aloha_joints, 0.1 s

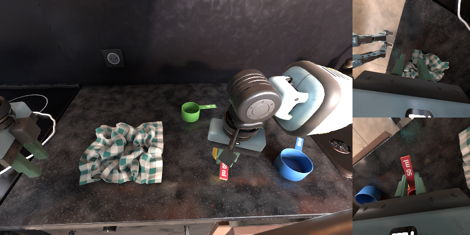R joints 103 50 -79 132 90 -97 109, 359 -188 1005, 2 1 -100, 46 89 1, 18. L joints 112 54 -76 122 99 -102 -21, 401 235 1071, 0 0 -100, 100 0 0, 32. Torso joints 459. Base. Head -12 44. Camera 162 -17 1379, 70 -15 -69, -21 -98 0
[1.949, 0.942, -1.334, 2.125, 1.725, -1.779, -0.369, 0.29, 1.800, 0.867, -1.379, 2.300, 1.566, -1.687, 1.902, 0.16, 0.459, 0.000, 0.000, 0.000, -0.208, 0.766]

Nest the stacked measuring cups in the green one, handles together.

[1.948, 0.940, -1.335, 2.123, 1.724, -1.779, -0.370, 0.29, 1.846, 0.856, -1.334, 2.238, 1.635, -1.735, 1.700, 0.08, 0.459, 0.000, 0.000, 0.000, -0.208, 0.766]
